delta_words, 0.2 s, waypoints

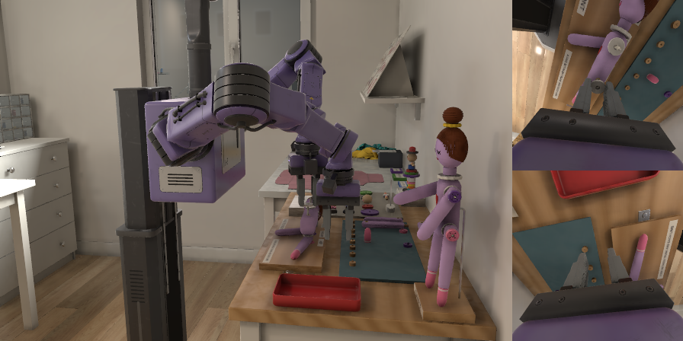R 181 351 1053, 1 100 1, -98 0 20, 37. L 128 310 1201, 0 100 0, 100 0 7, 25. Base. Camera 438, 0 19 98, 100 2 0

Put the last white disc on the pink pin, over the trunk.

R right 0 L down 17 tipaway 0 close 25 B500500500
